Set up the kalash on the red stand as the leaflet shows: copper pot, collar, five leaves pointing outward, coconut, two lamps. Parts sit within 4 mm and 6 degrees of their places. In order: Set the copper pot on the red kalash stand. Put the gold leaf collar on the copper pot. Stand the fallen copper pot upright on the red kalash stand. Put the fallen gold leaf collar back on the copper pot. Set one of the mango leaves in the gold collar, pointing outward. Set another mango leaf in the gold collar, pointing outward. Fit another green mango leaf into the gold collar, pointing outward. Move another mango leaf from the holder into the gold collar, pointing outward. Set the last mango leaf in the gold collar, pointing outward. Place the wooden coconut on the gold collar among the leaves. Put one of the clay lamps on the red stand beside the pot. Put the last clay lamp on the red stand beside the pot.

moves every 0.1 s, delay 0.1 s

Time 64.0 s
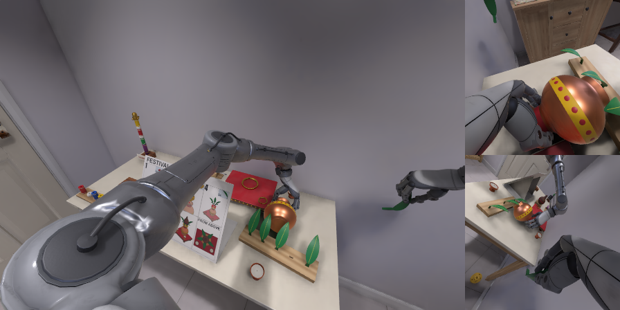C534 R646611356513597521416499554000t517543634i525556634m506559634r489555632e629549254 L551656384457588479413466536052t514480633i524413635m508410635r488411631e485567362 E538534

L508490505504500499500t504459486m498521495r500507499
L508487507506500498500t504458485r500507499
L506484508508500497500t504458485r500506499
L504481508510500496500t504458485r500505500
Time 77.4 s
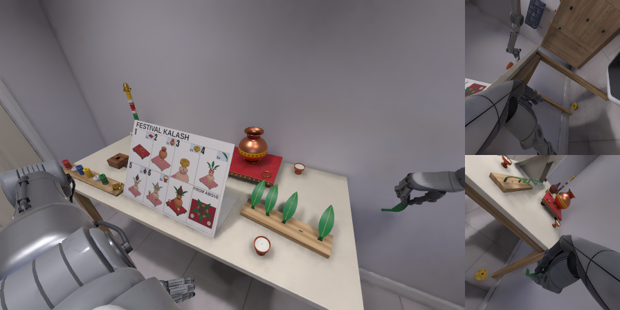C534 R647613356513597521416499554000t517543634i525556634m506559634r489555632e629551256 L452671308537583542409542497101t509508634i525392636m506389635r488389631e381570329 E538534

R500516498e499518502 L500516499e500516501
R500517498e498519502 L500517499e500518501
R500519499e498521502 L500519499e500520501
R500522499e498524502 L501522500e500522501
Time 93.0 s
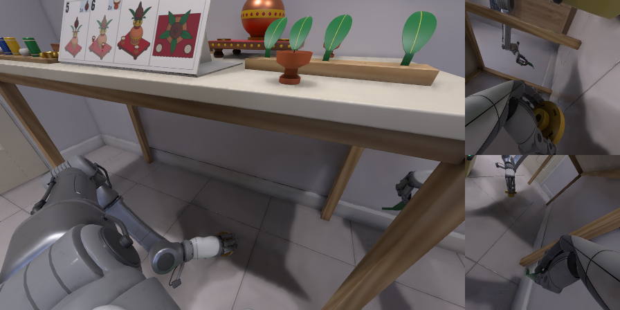C534 R647611356513597521416499554000t517543634i525556634m506559634r489555632e629549257 L487666345538572558409542507078t511497634i525403635m507401635r489407631e393575340 E538534

L462501469495501501500t503451491
L464500467495500501500t503451491
L465500465494500501500t503451491
L465499465494500501500t503451491e491491492
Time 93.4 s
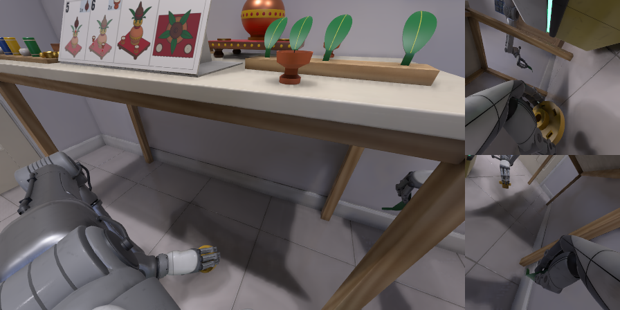C534 R647611356513597521416499554000t517543634i525556634m506559634r489555632e629549257 L471666330538577552409542505078t511497634i525403635m507401635r489407632e386569335 E538534

L466499465494499500500t503451491
L466499466494499500500t503451491
L467500467495500500500t503451491
L473499473496500500500t503451491
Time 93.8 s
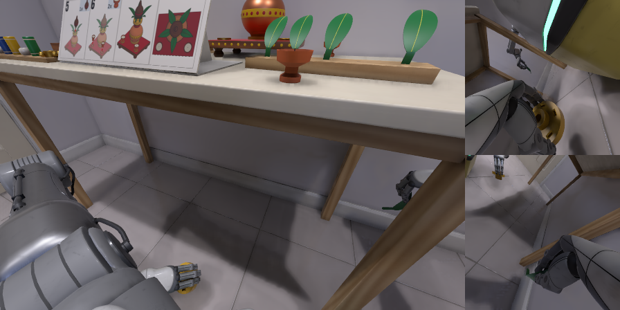C534 R647611356513597521416499554000t517543634i525556634m506559634r489555632e629549257 L456665315538581545409542500078t511497634i525403635m507401635r489407632e381565331 E538534

L480499480497500501500t503451491
L489500489498500501500t503451491
Lt503451491
Lt503451491
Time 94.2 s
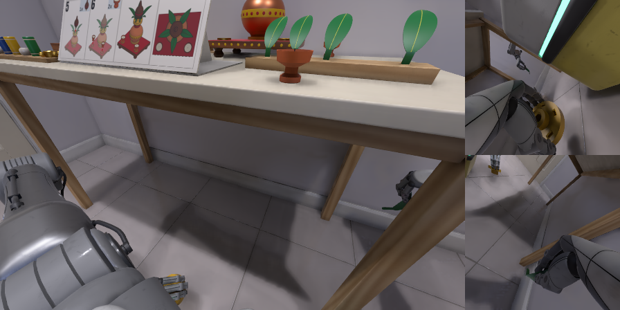C534 R647611356513597521416499554000t517543634i525556634m506559634r489555632e629549257 L449666308537583542409542498078t511497634i525403635m507401635r489407632e379564329 E538534

Lt503451491
Lt503451491
R500497499e500499501 L500496500t503451491e501498501
R500493499e500495501 L500493500t503451491e501495501
R500489500e499491501 L500489500t503451491e501491500
R499485500e499487501 L501486500t503451491e500487500
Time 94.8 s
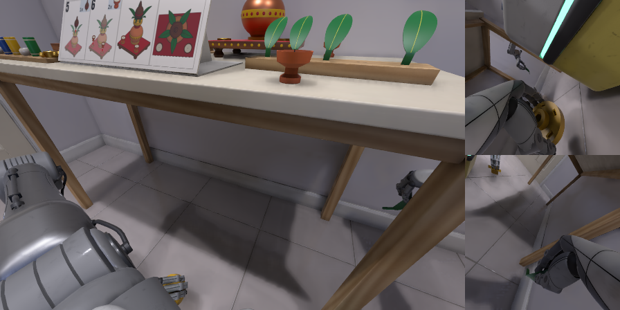C534 R647610356513597521416499554000t517543634i525556634m506559634r489555632e629548257 L449665308537583542409542498078t511497634i525403635m507401635r489407632e379563329 E538534

R499482499e499485501 L500482500t503451491e500484499
R500479499e500482500 L500479500t503451491e500480500
R500475499e499478501 L500475500t503451491e500477500
R500478499e499481501 L500478499t503451491e500479500
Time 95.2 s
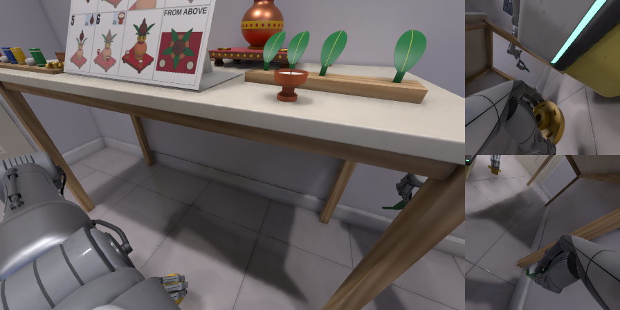C534 R647610356513597521416499554000t517543634i525556634m506559634r489555632e629549257 L449665308537583542409542499078t511497634i525403635m507401635r489407632e379563329 E538534

R500478499e499481501 L500477499t502451491e500479500
R500479500e499481502 L500479500t502451491e500481500
R500481500e499484502 L500482500t502451491e500483500
R500483499e499484501 L500483500t502451491e501484500
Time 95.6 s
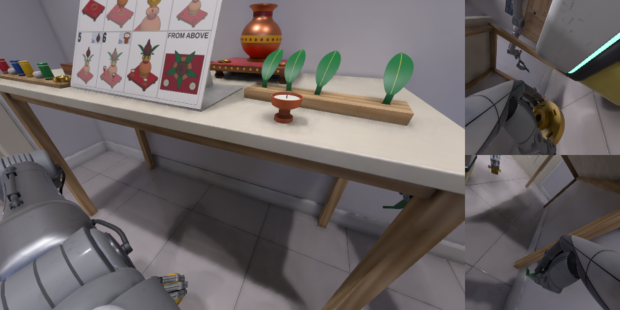C534 R647609356513597521416499554000t517543634i525556634m506559634r489555632e629548257 L449664308537583542409542498078t511497634i525403635m507401635r489407632e379562329 E538534

R500479499e499480501 L500479500t502451491e501480500
R500477499e499479501 L500477500t502451491e500478500
R500478499e499480501 L500478499t502451491e500480500
R500480499e499482501 L500480499t502451491e500482500
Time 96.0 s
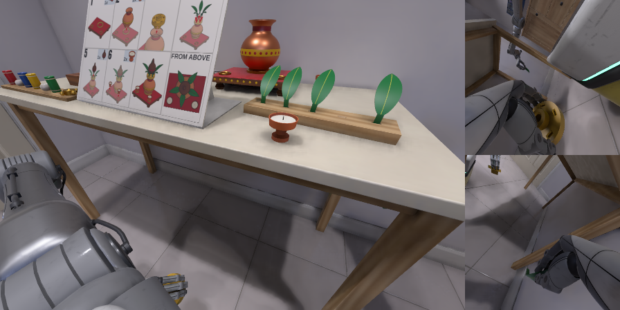C534 R647609356513597521416499554000t517543634i525556634m506559634r489555632e629548256 L449664308537583542409542499078t511497634i525403635m507401635r489407632e379563329 E538534

R500482500e499484501 L500482500t502451491e500483500
R500482499e499483502 L500481500t502451491e501483500
R500479499e499481501 L500479500t502451491r501507499e500480500
R500478499e499481501 L500478500t502451491e500479500
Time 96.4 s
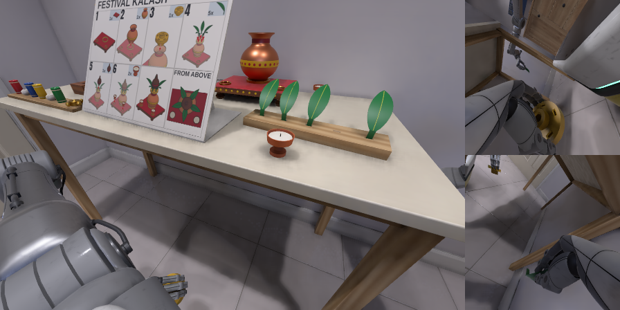C534 R647609356513597521416499554000t517543634i525556634m506559634r489555632e629548256 L449664307537583542409542498078t511497634i525403635m507401635r489407632e379563329 E538534

R499479499e499481501 L500479499t502451491e500480500
R499480499e499481502 L500480499t502451491r501506500e500481500
R500480499e499482502 L500480500t502451491e500481500
R500480499e499482502 L500480500t502451491e500481500
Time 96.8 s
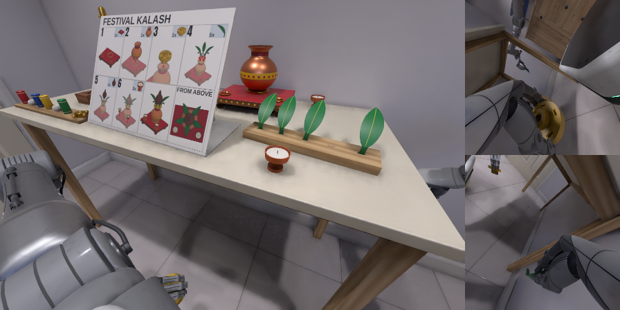C534 R647609356513597521416499554000t517543634i525556634m506559634r489555632e629548256 L449664307537583542409542499078t511497634i525403635m507401635r489407631e379563329 E538534

R500481499e499483502 L500481500t502451491r501507500e501483500
R500480499e499482502 L500481499t502451491r501508500e501482500
R500478499e499480502 L500478499t502451491e500479500
R500478499e499480502 L500477499t502451490i497529497e500479500
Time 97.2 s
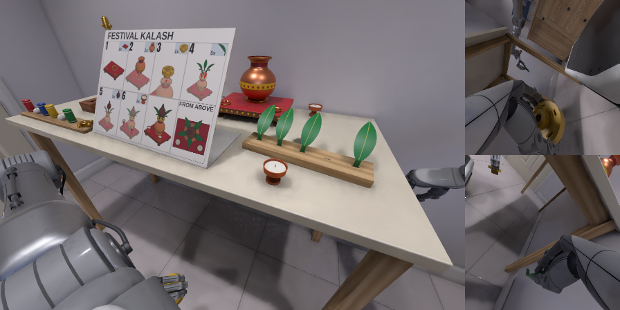C534 R647609356513597521416499554000t517543634i525556634m506559634r489555632e629548256 L449664307537583542409542499078t511497634i525403635m507401635r489407631e379563329 E538534

R500480499e499482502 L500479500t502451490r501507499e500480500
R500480499e499482502 L500480500t502451491e501481500
R499478499e499480502 L500479499t502451491e501480500
R500476499e499478502 L500477499t502451491r501506500e500478500
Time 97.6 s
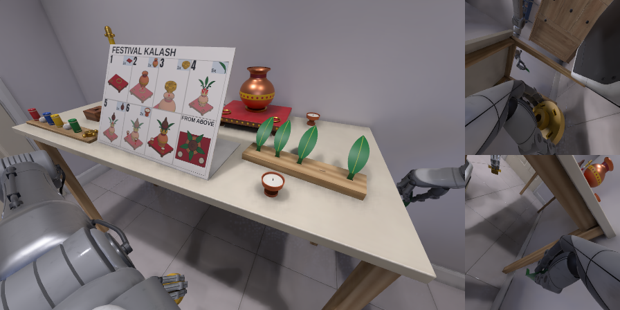C534 R647609356513597521416499554000t517543634i525556634m506559634r489555632e629548256 L449664307537583542409542498078t511497634i525403635m506401635r489407631e379563329 E538534

R500477499e499479502 L500476500t502451491e500478500
R500481499e499483502 L500480500t502451491e500481500
R500481499e499484502 L500482499t502451491r501507500e501483500
R500479499e499481502 L500480499t502451491e501481500
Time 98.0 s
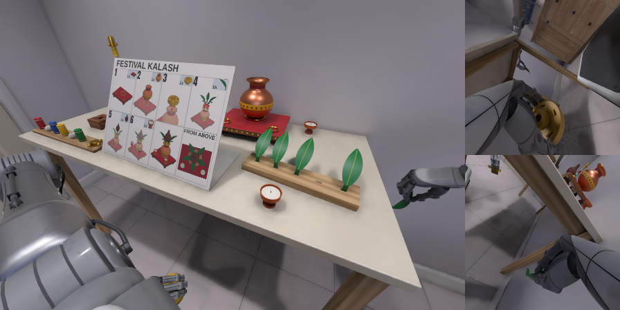C534 R647609356513597521416499554000t517543634i525556634m506559634r489555632e629548256 L449664308537583542409542498078t511497634i525403635m506401635r489407631e379562329 E538534

R500480499e499480502 L500480499t502451491e501482500
R499485499e498483502 L500484499t502451491e501485500
R499489499e499488502 L500488500t502451491e501489500
R500492499e499493502 L500492500t502451491
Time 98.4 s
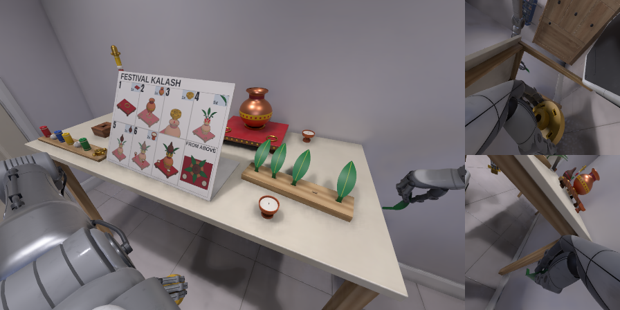C534 R647611356513597521416499554000t517543634i525556634m506559634r489555632e629549256 L449666307537583542409542498078t511497634i525403635m506401635r489407631e379564329 E538534

Lt502451491
R500497499 L500497499t502451491
Lt502451491
Lt502451491
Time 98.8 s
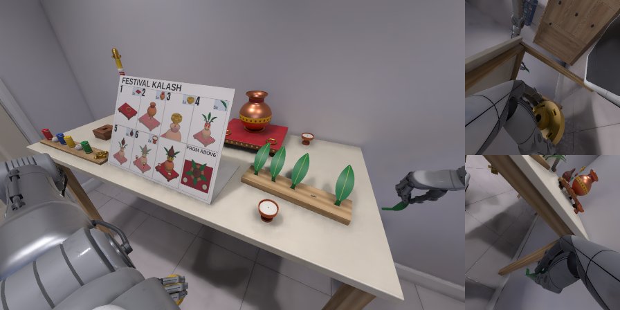C534 R647611356513597521416499554000t517543634i525556634m506559634r489555632e629549256 L449666307537583542409542499078t511497634i525403635m506401635r489407632e379565329 E538534

Lt501451491
Lt501451491
R500497498 L500497500t501451491
R500493498e499495501 L500493500t501451491e501494501
R500489499e499490502 L500489499t501451491e500490500
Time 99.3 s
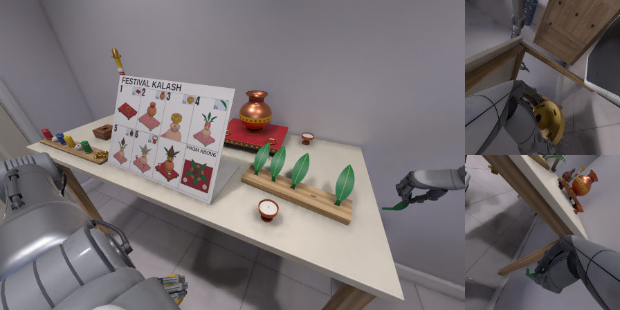C534 R647611356513597521416499554000t517543634i525556634m506559634r489555632e629549256 L449665307537583542409542499078t511497634i525403635m506401635r489407632e379564328 E538534

R500485499e498487502 L500486499t501451491e500488499
R499483499e499485502 L500483499t501451491e500484500
R499479499e499482502 L500478500t501451491e500479500
R500475499e499480501 L500475499t501451491e500477501
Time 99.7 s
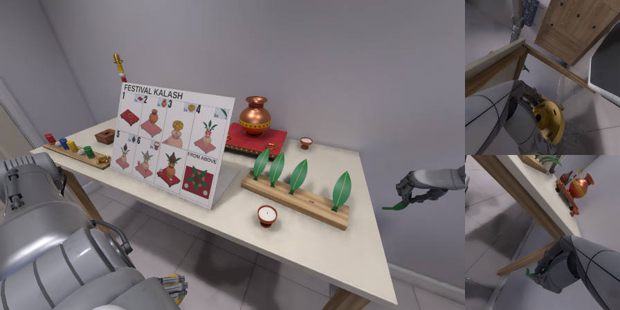C534 R647610356513597521416499554000t517543634i525556634m506559634r489555632e629550256 L449665307537583542409542499078t511497634i525403635m506401635r489407632e379565328 E538534

R500477498e499481501 L500477499t501451491e500479500
R500479498e499482502 L501479499t501451491e500481500
R500481499e498483502 L500481500t501451491e501482501
R500480499e498483502 L500481500t501451491e501482500
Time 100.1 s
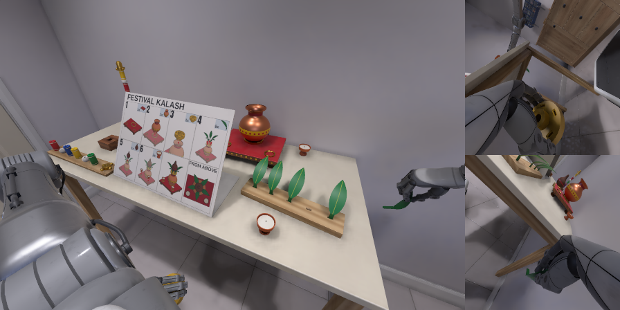C534 R647609356513597521416499554000t517543634i525556634m506559634r489555632e629549256 L449664307537583542409542498078t511497634i525403635m506401635r489407632e379563328 E538534

R500478499e498480502 L500478499t501451491e500479500
R500477498e499479502 L500477499t501451491e500479500
R500482498e499484502 L500482499t501451491e501483501
R500480499e498483502 L500480499t501451490e501481501
